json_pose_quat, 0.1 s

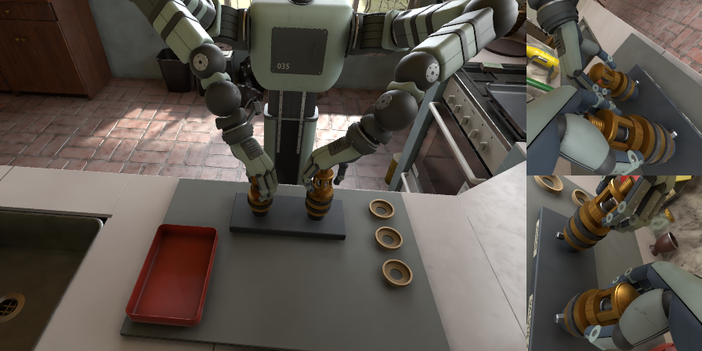R 500 -70 110, 0 0 -100, 69 72 0, 44, tips 13 11 105, 18 68 106, 4 68 105, -10 68 103. L 500 64 138, 0 0 -100, -12 99 0, 44, tips 12 -11 104, 18 -68 106, 3 -68 105, -11 -68 102. Base. Camera 994 -29 610, -73 -5 -69, -8 100 1
{"right": {"position": [0.500, -0.070, 0.110], "rotation": [0.001, -0.375, -0.927, 0.001], "gripper": 0.044, "thumb": [0.013, 0.011, 0.105], "index": [0.018, 0.068, 0.106], "middle": [0.004, 0.068, 0.105], "ring": [-0.010, 0.068, 0.103]}, "left": {"position": [0.500, 0.064, 0.138], "rotation": [0.002, -0.059, 0.998, 0.000], "gripper": 0.044, "thumb": [0.012, -0.011, 0.104], "index": [0.018, -0.068, 0.106], "middle": [0.003, -0.068, 0.105], "ring": [-0.011, -0.068, 0.102]}, "base": [0.000, 0.000, 0.000]}

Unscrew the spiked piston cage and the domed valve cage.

{"right": {"position": [0.502, -0.069, 0.110], "rotation": [-0.001, -0.587, -0.810, 0.002], "gripper": 0.042, "thumb": [0.013, 0.013, 0.105], "index": [0.018, 0.066, 0.106], "middle": [0.004, 0.066, 0.105], "ring": [-0.010, 0.066, 0.103]}, "left": {"position": [0.502, 0.064, 0.138], "rotation": [-0.001, 0.181, 0.983, -0.001], "gripper": 0.043, "thumb": [0.012, -0.013, 0.104], "index": [0.018, -0.066, 0.106], "middle": [0.004, -0.066, 0.105], "ring": [-0.010, -0.066, 0.102]}}
